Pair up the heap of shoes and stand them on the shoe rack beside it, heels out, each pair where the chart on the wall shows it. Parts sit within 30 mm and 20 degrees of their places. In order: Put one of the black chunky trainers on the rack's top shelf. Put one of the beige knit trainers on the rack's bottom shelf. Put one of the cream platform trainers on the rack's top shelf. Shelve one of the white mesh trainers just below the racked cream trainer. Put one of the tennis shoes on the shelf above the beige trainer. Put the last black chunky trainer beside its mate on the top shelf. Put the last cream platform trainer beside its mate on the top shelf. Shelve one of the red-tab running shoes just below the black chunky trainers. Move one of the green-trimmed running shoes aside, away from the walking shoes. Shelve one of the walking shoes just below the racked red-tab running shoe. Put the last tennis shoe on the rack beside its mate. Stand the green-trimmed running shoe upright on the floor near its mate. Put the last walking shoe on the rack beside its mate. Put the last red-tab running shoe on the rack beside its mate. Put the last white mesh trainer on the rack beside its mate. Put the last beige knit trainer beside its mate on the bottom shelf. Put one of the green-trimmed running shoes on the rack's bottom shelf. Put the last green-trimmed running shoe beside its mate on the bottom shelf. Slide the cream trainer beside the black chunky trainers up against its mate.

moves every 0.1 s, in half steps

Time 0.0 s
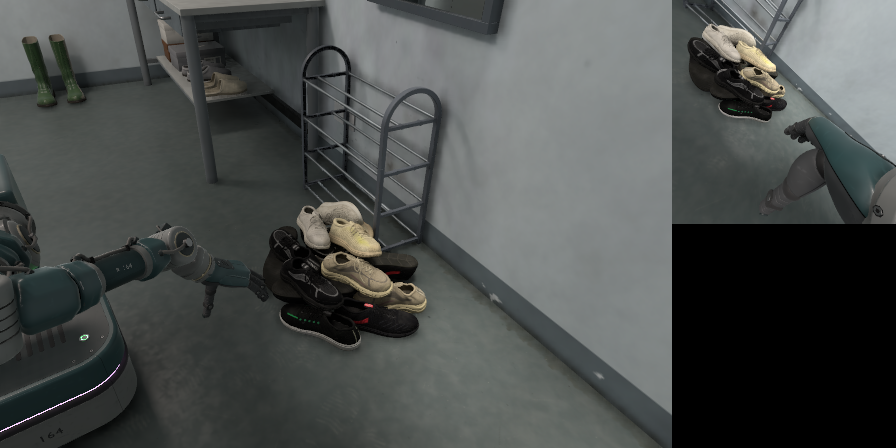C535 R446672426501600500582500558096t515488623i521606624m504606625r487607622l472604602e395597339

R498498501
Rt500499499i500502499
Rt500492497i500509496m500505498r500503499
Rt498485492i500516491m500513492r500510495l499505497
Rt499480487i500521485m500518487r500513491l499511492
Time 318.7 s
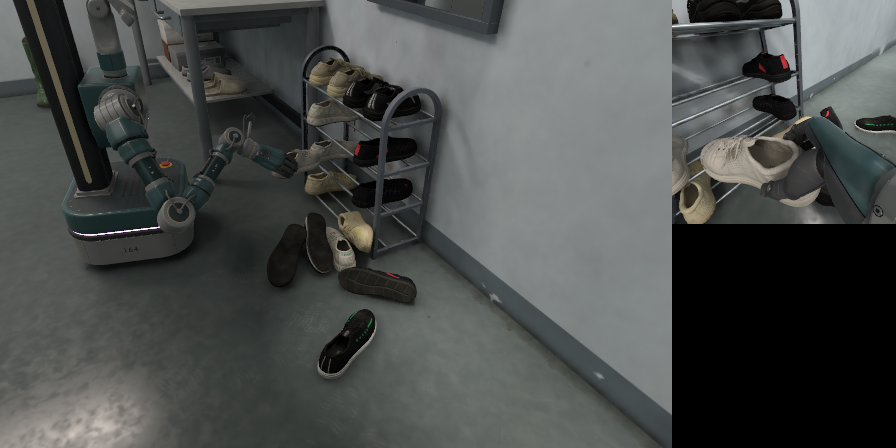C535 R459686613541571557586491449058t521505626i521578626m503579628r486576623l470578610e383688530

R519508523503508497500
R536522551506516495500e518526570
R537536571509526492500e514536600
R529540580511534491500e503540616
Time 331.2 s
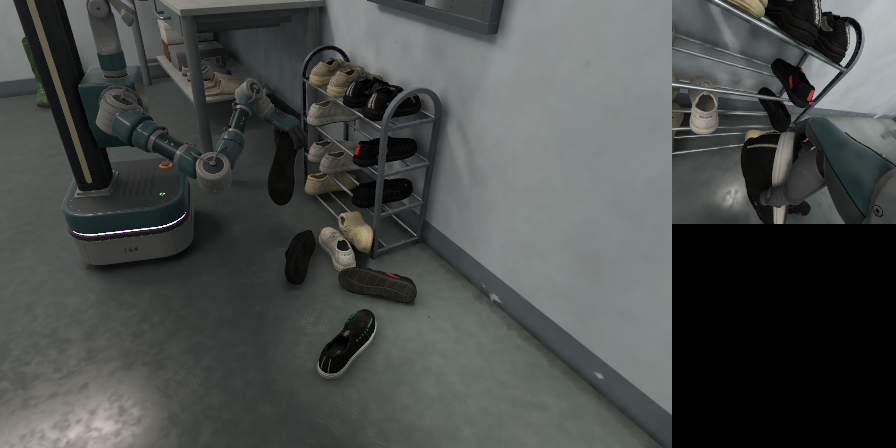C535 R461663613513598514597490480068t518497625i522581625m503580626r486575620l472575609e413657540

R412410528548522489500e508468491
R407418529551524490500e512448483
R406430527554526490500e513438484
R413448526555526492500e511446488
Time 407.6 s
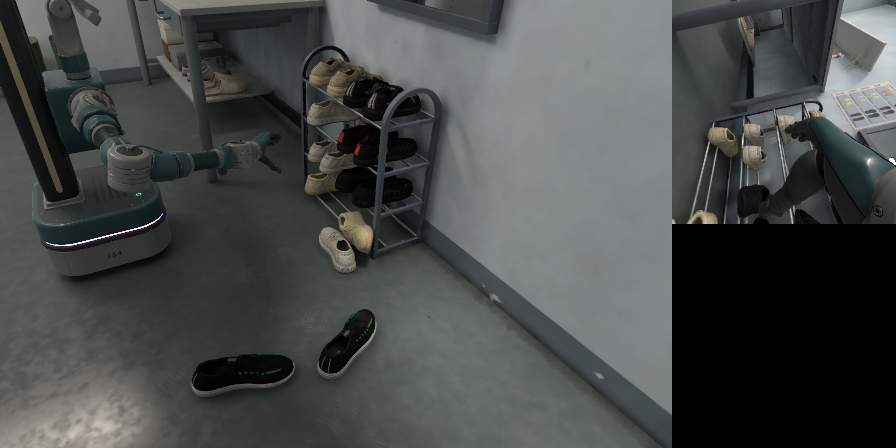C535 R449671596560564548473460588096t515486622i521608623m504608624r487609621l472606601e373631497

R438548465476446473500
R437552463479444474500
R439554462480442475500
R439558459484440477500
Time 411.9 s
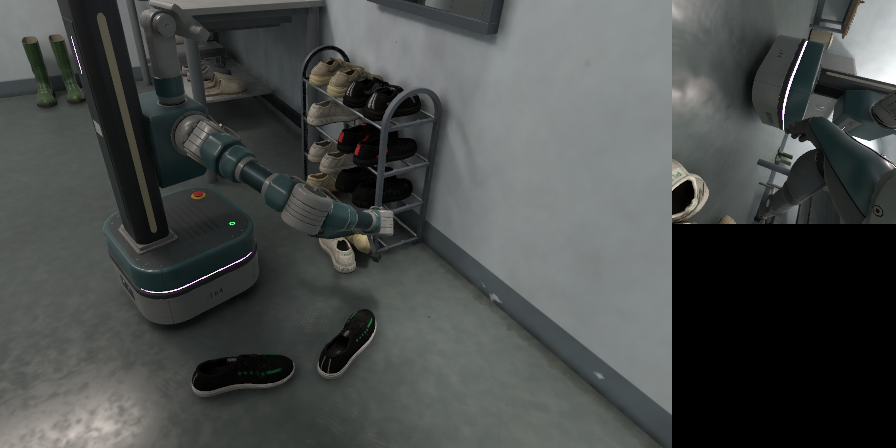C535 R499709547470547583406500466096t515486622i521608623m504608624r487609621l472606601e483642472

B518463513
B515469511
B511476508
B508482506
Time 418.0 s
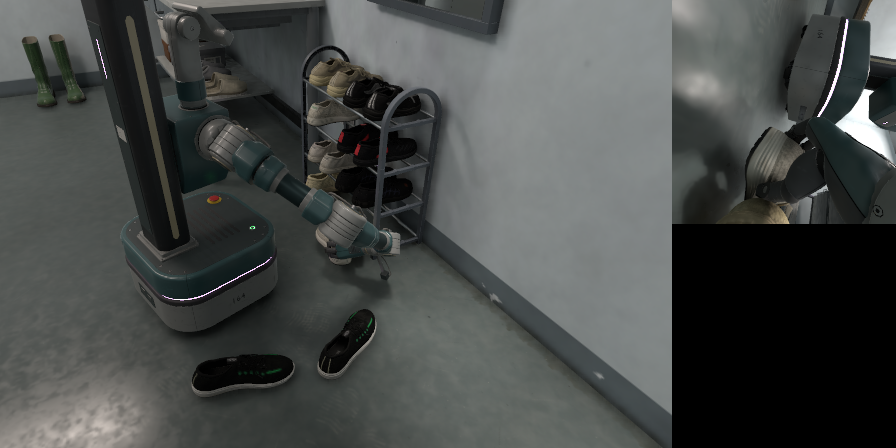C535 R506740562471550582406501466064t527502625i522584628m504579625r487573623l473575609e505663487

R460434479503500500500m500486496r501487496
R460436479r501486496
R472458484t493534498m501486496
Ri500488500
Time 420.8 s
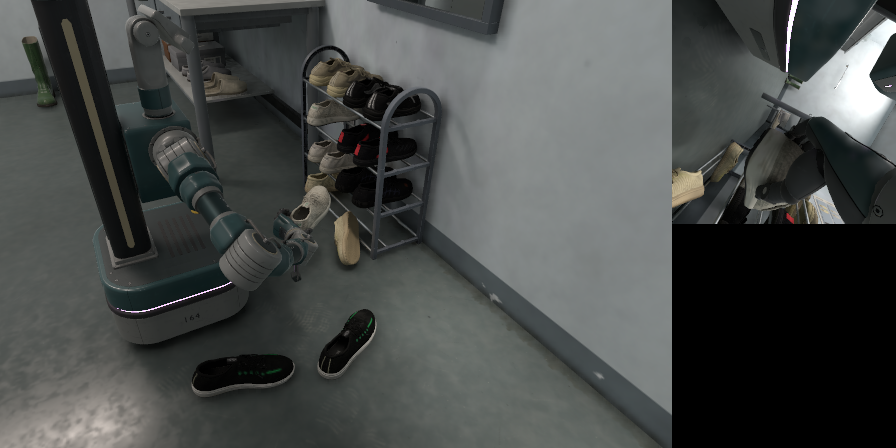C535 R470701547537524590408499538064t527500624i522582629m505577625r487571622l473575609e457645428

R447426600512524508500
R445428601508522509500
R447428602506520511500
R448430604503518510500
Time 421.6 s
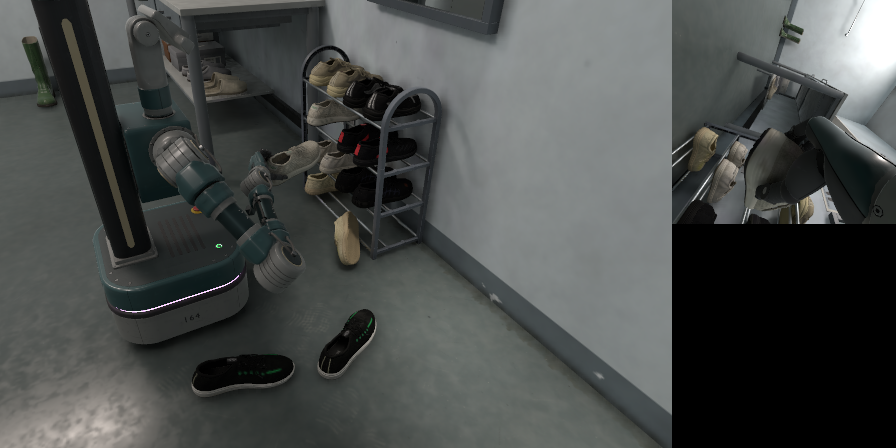C535 R450675589558530576424486564064t527500624i522582629m505577625r487571622l473575609e467676459

R450438613491518508500e512572706
R452442616488518504500e499546722
R458446616484522500500e487514729
R465454616478526495500e475484721
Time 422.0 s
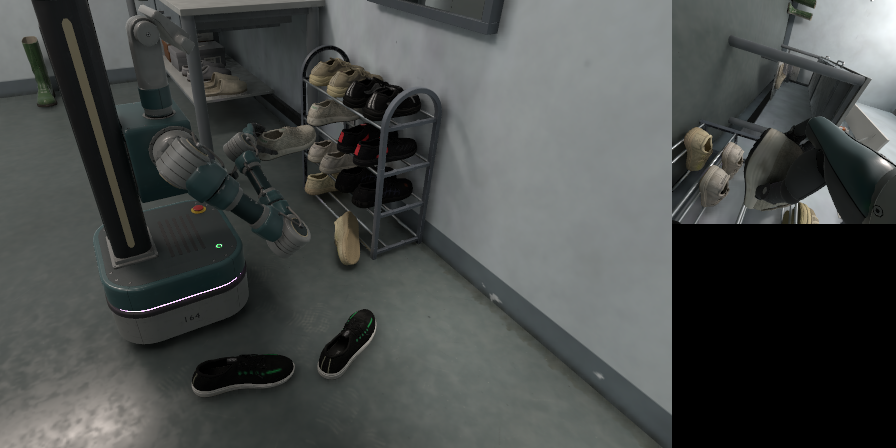C535 R442665613568539562435492576064t527500624i522582629m505577625r487571622l473575609e468686504

R485470602473530486500
R503488583472532479500e480442644
R508496548482522481500e494454582
hold
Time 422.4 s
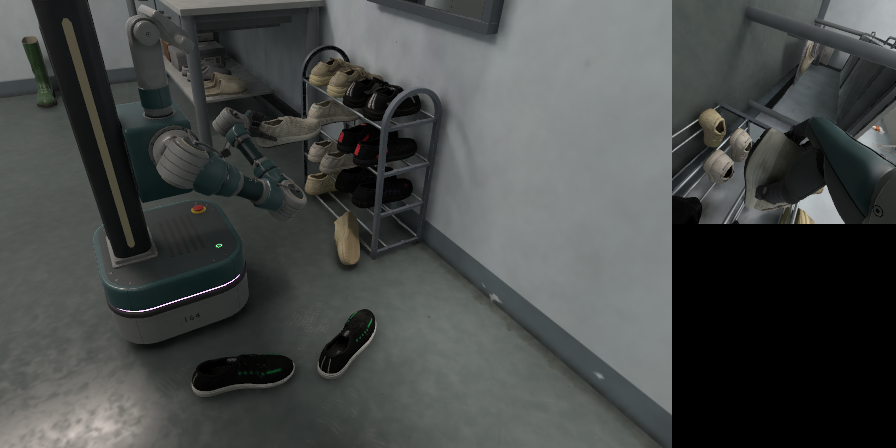C535 R443663627582539542450512586064t527500624i522582629m505577625r487571622l473575609e464677535

hold
hold
R531502519499498498500
R563504537497496497500
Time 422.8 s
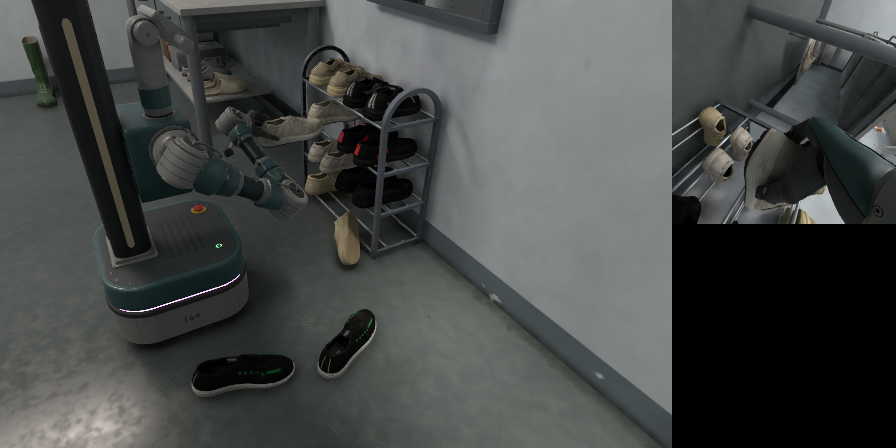C535 R447663629581540542449513585064t527500624i522582629m505577625r487571622l473575609e465676535

R582506547497496497500
R585506547497496497500
R586504549
R586502549
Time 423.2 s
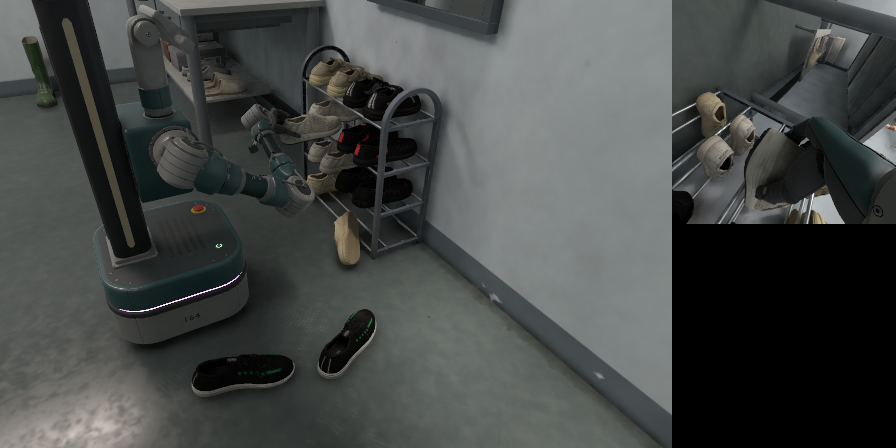C535 R462664638581540543448515584064t527500624i522582629m505577625r487571622l473575609e470672532

R583500549
R582500547
R579500547
R575500545
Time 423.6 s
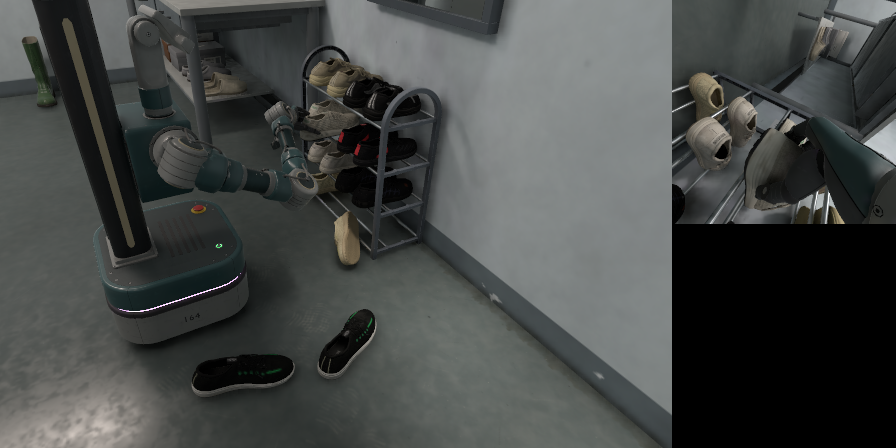C535 R482665649581540543448514584064t527500624i522582629m505577625r487571622l473575609e473666534

R568500540
R562500535
R554498531
R545498528
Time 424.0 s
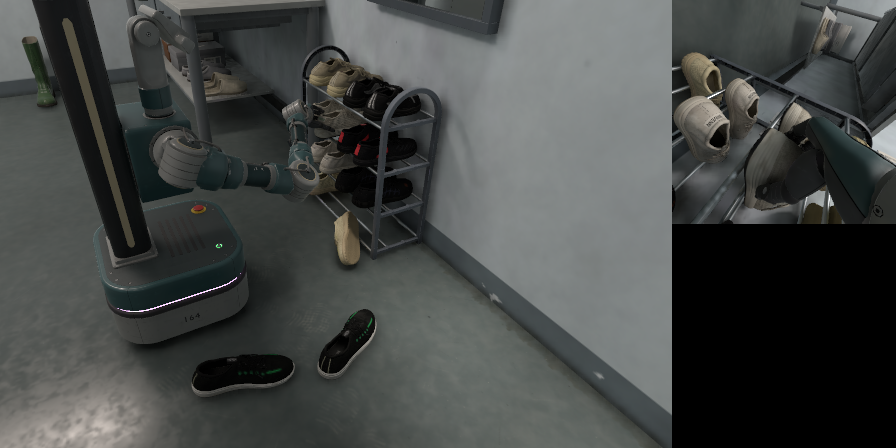C535 R495665656581540543448514584064t527500624i522582629m505577625r487571622l473575609e474661537

R537500524
R531504519499500498500e504472512
R520510512497500503500e508472507
R508514504497500505500e507480502
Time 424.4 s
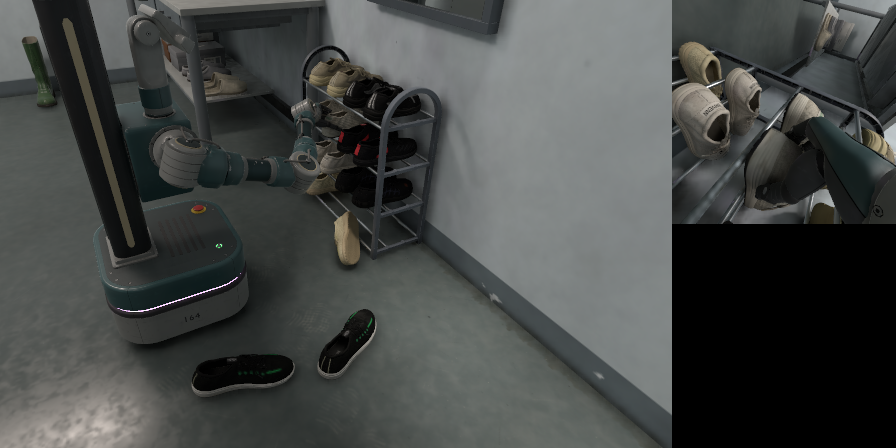C535 R500666659581541543448514584064t526500624i522582629m504576625r487571622l473575609e474656540

R502514499
hold
hold
Rt490491499i500510499m500515500r500515500l502502501
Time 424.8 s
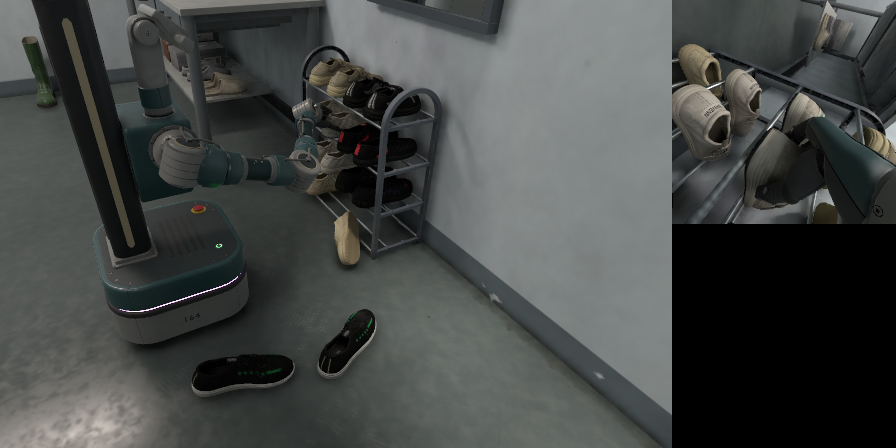C535 R501667659580542543448513584065t526499624i521582629m504576625r487571622l473575609e475655540

R497510500497500500500t488493500i500517498m500516501r501518501l503503501
Rt489498501i500519497m501518501r503519501l502504500
Rt495491497i500506498m500511499r501516498l500505500
Rt497493497i500503499m500502499r500507498l499505500
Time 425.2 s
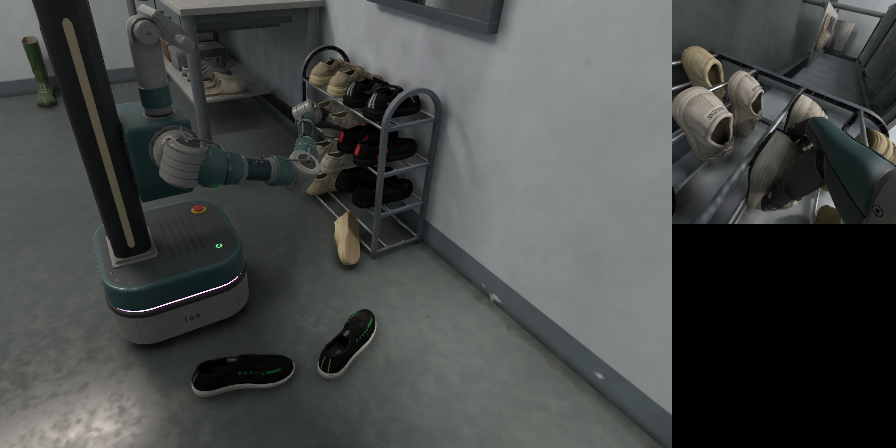C535 R500668660580543543448514584091t514491624i521598626m504596625r488595622l475581610e475655540

Rt498492497i500499500m500497500r499501499l499504500
Rt499498500i500497500r499497500l499504500
Rt500501501i500498500m500498500l500504500
Rt500502501i500499500r500499500l500505499
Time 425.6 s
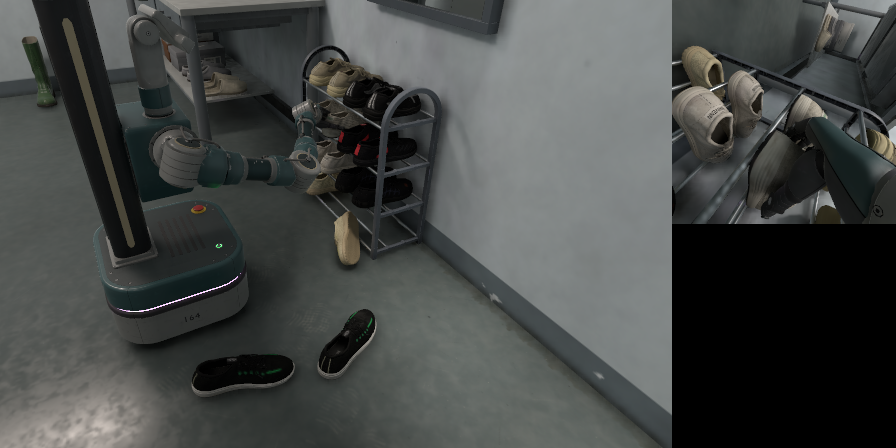C535 R500668659580543543448514584092t512487622i521597626m504593625r487593622l474588610e475655540

Ri500498500l499507498
hold
Ri500498499
Ri500498499
hold
R500500500i500499500
hold
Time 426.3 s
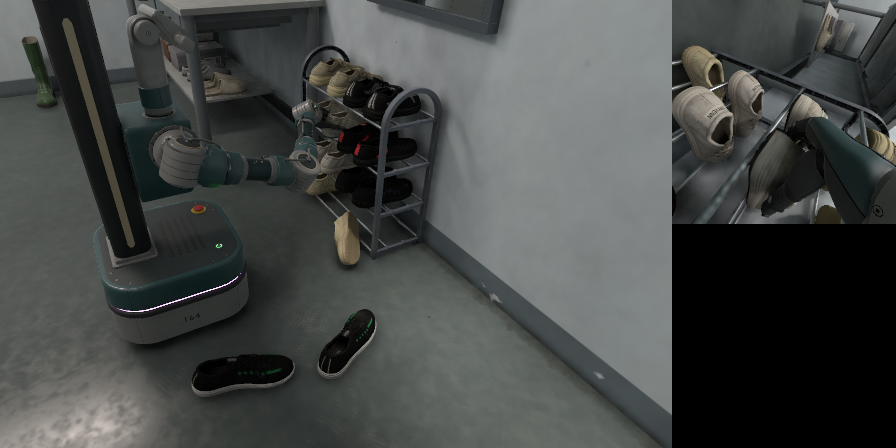C535 R501668659580543543448514584089t512488623i521593625m504592625r487593622l473594608e475655540

R498500501
hold
hold
hold
R475490485t503502501i500508500m500512500r500510500l500508496
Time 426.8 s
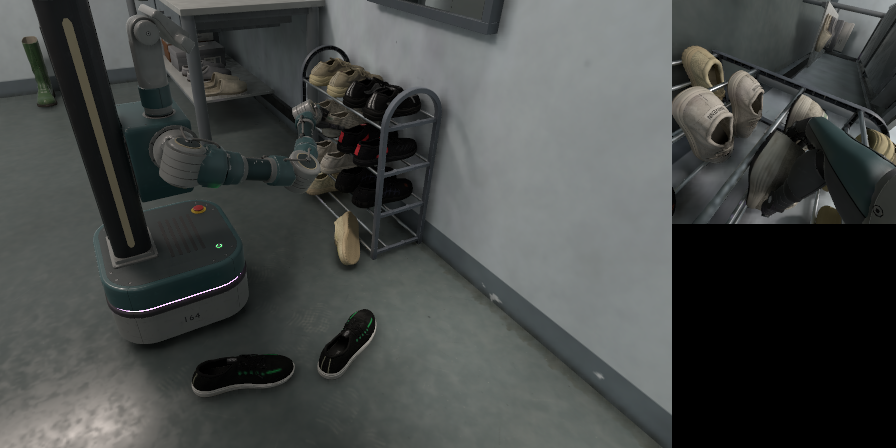C535 R500668660580543543448514584089t512488623i521592625m504592625r487593622l473594608e474655540

R446482469
R428476458r500509499l499508496
R425476455498504501500i500505499
R432482444500522503500r500502500
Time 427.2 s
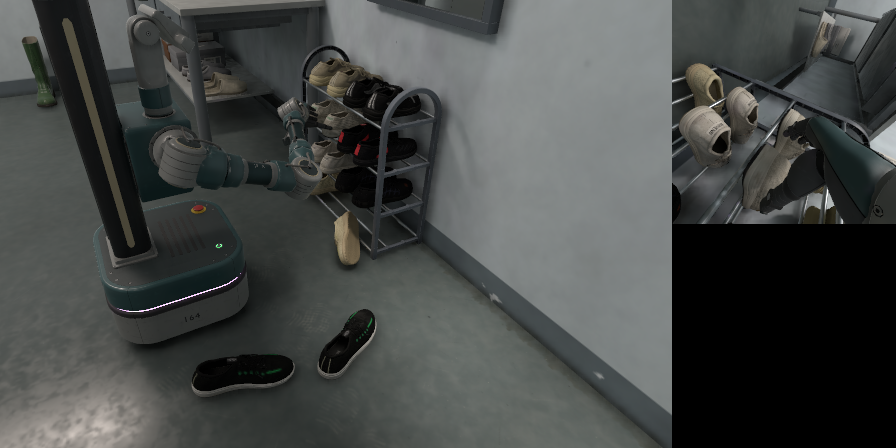C535 R489665653580543543447514584096t515490624i521601625m504604625r487603621l472601604e476658536

R447494432504544505500
R471514413511556507500
R493534395517556505500
R513550386521552504500
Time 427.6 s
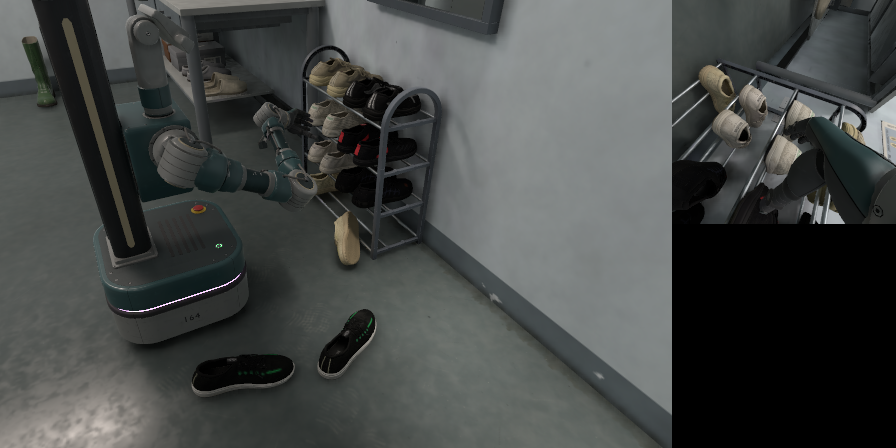C535 R480667634588545516478507597096t515490624i521604625m504604625r487605622l472603603e472669532

R523556386525544503500
R531560385528538503500e493564403
R533562385532534502500e490558389
R535562387535530502500
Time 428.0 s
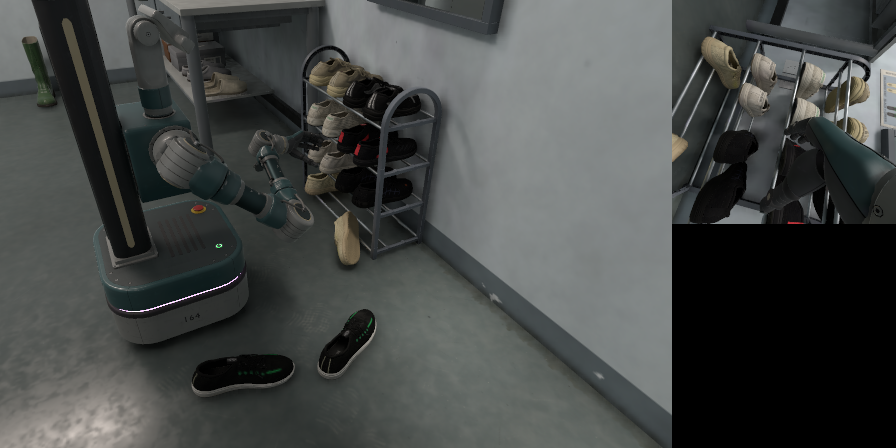C535 R486679609589545501506486599096t515490624i521604625m504604625r487605622l472603603e470683512

R533562388537526501500
R533562388541522503500
R533560391545518505500e465524364
R528552401548516505500e465510377
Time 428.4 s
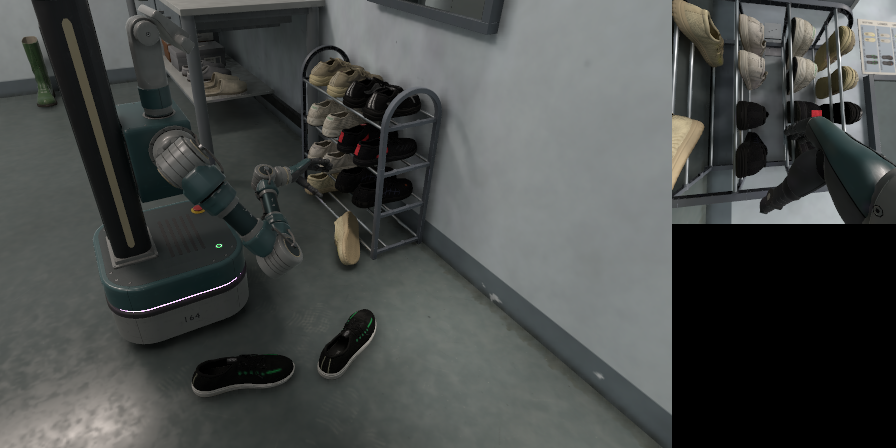C535 R492690588588547500521462590096t515490624i521604625m504604625r487605622l472603603e463691484

R519542418545512505500
R509524451528506503500
R503508482511502501500
hold
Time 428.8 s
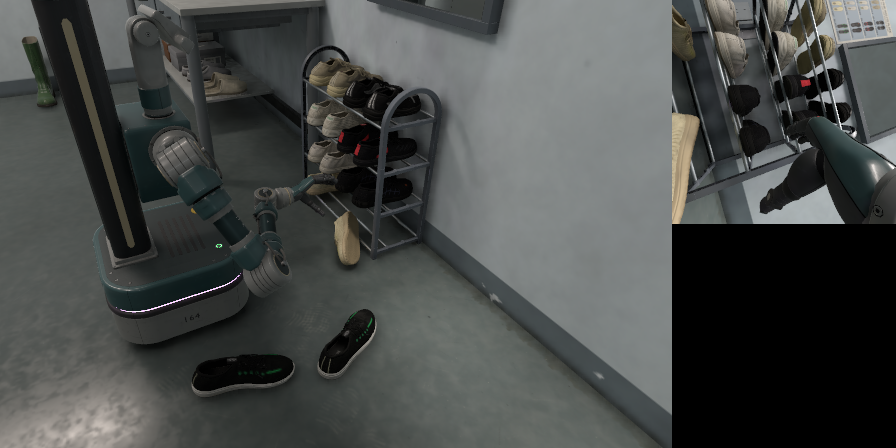C535 R495697574587549507527440575096t515490624i521604625m504604625r487605622l472603603e458691470

hold
B500501501
B499508508
B496522521
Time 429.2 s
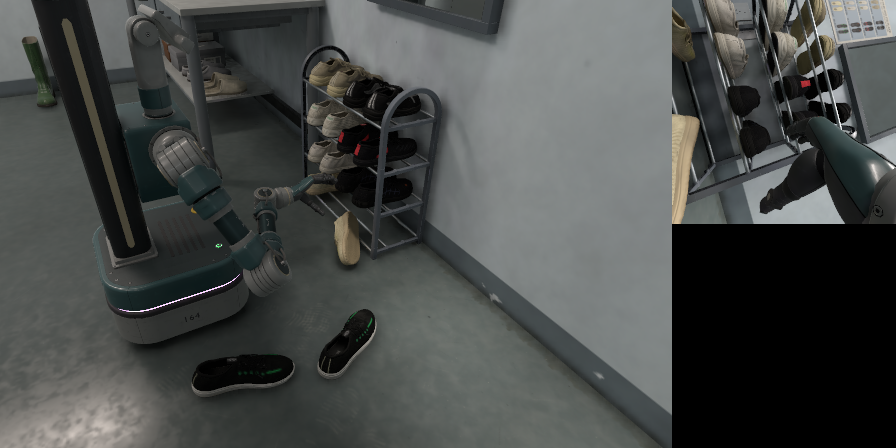C535 R495698576587549508527440575096t515490624i521604625m504604625r487605622l472603603e458691472

B493538535
B489550546
B488557552
B487558554
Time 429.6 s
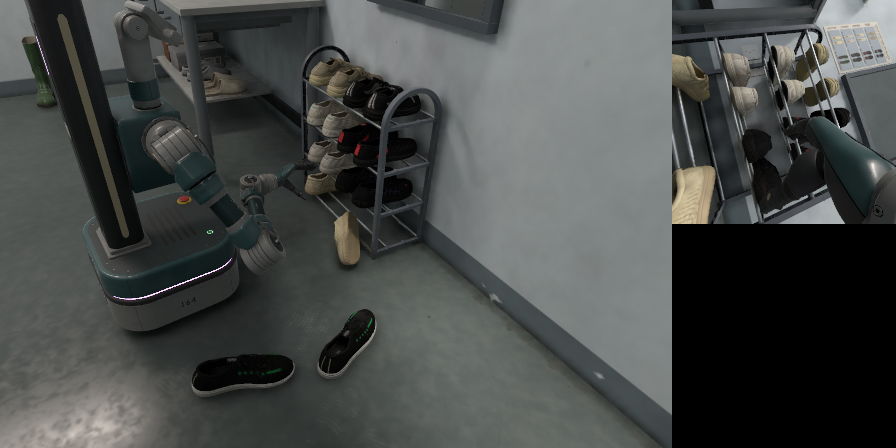C535 R474697605585549518517440578096t515490624i521604625m504604625r487605622l472603603e451691497

R500500500 B488553550
B490544541
B494531529
B497515515
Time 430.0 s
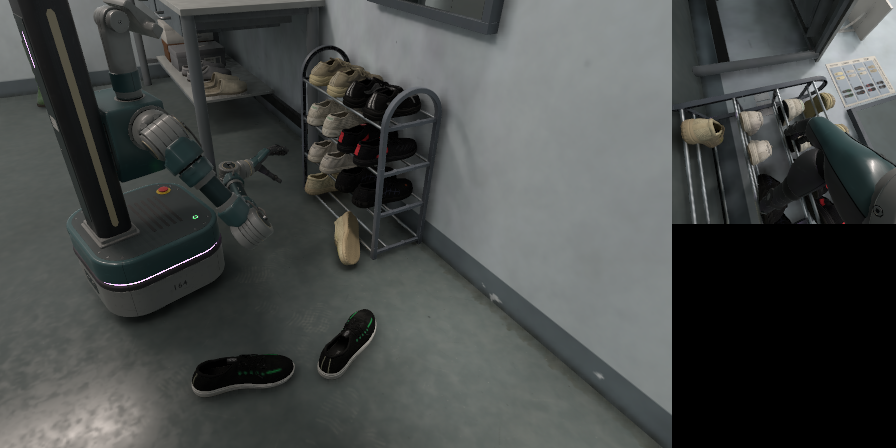C535 R450697631582549529508440580096t515490624i521604625m504604625r487605622l472603603e440691521

hold
hold
hold
hold
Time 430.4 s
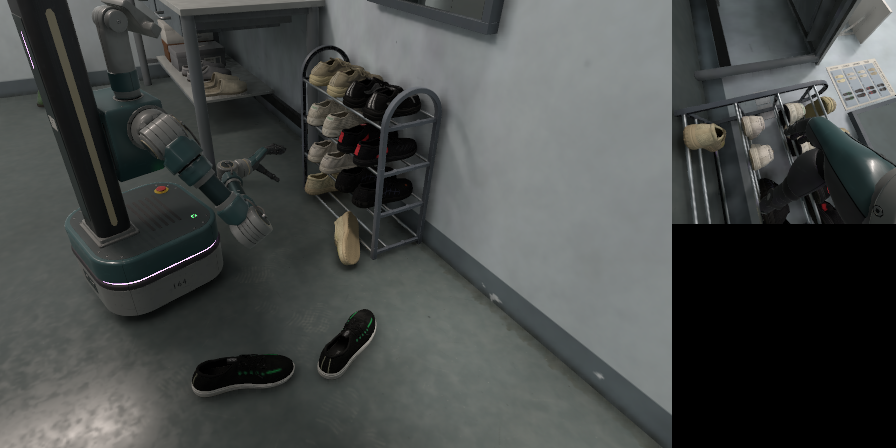C535 R449698632582549529507440580096t515490624i521604625m504604625r487605622l472603603e439691522

hold
R522514482505502522500
R548532461508506545500
R567542443510514554500
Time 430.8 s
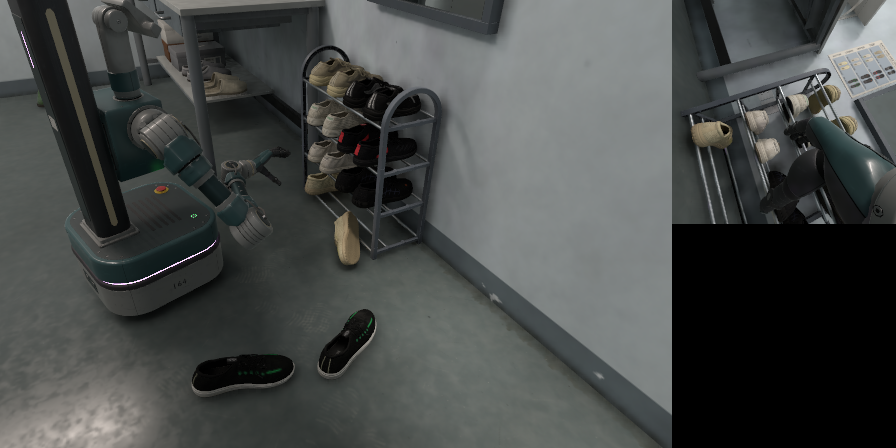C535 R452700630577557530514440578096t515490624i521604625m504604625r487605622l472603603e441689516

R571544435510522551500e512466436
R574546430511530542500e509468441
R579544429510534535500
R580546427511540530500
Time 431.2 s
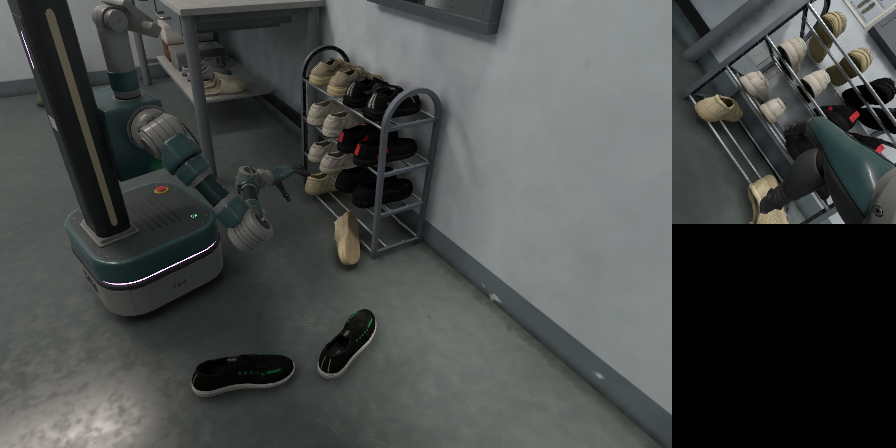C535 R466710616558578524547444568096t515490624i521604625m504604625r487605622l472603603e442683504

R579548429513546523500
R575548434517550515500e480512485
R572548439519552505500e477522498
R567548449522552498500
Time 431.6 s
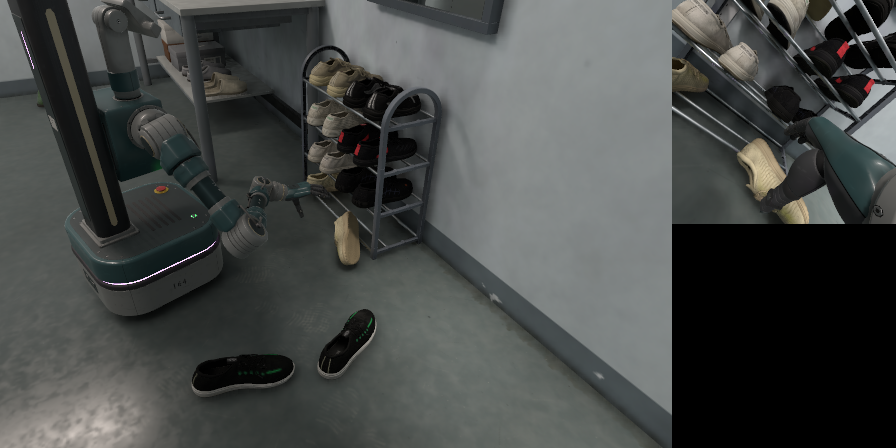C535 R484722599553584515576446536096t515490624i521604625m504604625r487605622l472603603e438684500

R558548458524552491500
R547548472524550486500
R536542484523544481500
R518526493514526486500
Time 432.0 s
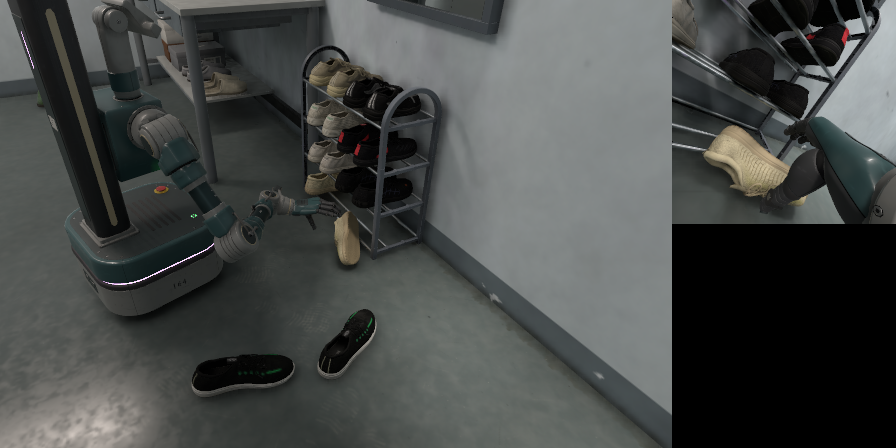C535 R495730592562578510578438502096t515490624i521604625m504604625r487605622l472603603e430694508

R504508499505510493500
hold
hold
hold
hold
